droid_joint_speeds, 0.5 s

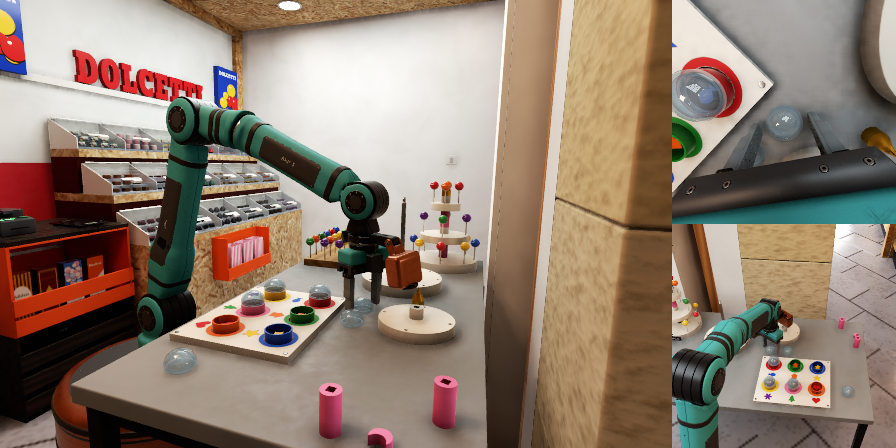R joints -10 11 103 0 65 22, 732 122 802, 0 0 -100, 20 98 0, 64. Camera 1221 -545 1101, -64 75 -15, 76 65 1

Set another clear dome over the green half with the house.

[0.00, 0.00, 0.00, 0.00, 0.00, 0.00, 0.61]
